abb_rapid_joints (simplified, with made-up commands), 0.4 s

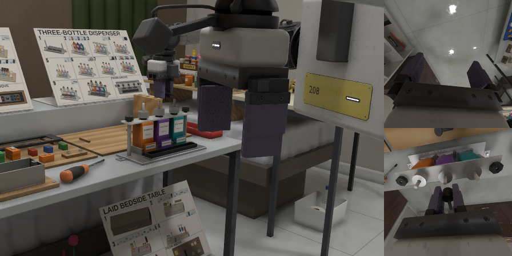R joints 74 107 -77 121 93 -85 78, 283 -550 188, -1 0 -100, -89 -45 0, 21. L joints 107 60 -95 102 101 -98 42, 506 347 295, 0 0 -100, 0 -100 0, 94. Torso joints 299. Base. Camera 719 740 400, -37 -90 -23, -93 38 4
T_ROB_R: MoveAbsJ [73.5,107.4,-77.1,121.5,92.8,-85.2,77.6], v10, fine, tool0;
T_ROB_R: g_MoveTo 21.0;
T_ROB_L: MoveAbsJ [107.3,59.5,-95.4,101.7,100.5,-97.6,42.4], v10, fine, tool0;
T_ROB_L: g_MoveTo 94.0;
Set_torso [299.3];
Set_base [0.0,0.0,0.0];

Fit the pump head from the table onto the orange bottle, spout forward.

T_ROB_R: MoveAbsJ [72.3,96.5,-73.9,115.3,91.3,-87.8,84.4], v200, fine, tool0;
T_ROB_R: g_MoveTo 0.5;
T_ROB_L: MoveAbsJ [107.3,59.6,-95.4,101.8,100.5,-97.5,42.5], v10, fine, tool0;
Set_base [0.0,-0.1,0.0];
